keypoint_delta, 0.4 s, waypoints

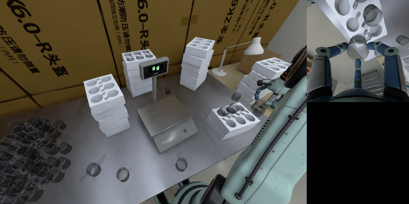R 588 446 412, 0 100 0, 67 0 74, 53, tips 0 -34 146, 30 17 146, -30 18 146. Base. Head -22 47. Camera 1506, 0 73 68, 100 0 0

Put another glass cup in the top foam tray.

R497499499511500511491500489t500509497i489494496m512493496 B500472500 E500500
